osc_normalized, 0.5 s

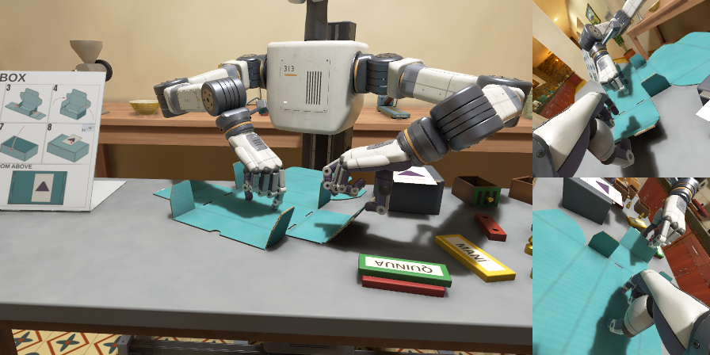R 559 104 20, -1 -8 -100, 17 98 -8, 33, tips 15 13 125, 15 80 125, 6 44 75, -10 40 66, -21 39 59. L 580 291 56, 2 -26 -97, -4 96 -26, 30, tips 16 -16 107, 16 -78 108, 6 -43 75, -10 -40 66, -22 -39 60. Base. Camera 1151 445 287, -83 -46 -31, -49 87 1

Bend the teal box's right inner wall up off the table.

[0.000, 0.000, 0.000, 0.000, 0.000, 0.000, 0.18, 0.000, 0.000, 0.000, 0.000, 0.000, 0.000, 0.000, 0.000, 0.000, 0.000, 0.000, 0.000, 0.000, 0.000, 0.000, 0.002, 0.106, -0.263, 0.049, 0.002, 0.002, 0.38, 0.000, 0.000, 0.000, 0.000, 0.000, 0.000, 0.000, 0.000, 0.000, 0.000, 0.000, 0.000, 0.000, 0.000, 0.000, 0.000, 0.000, 0.000]
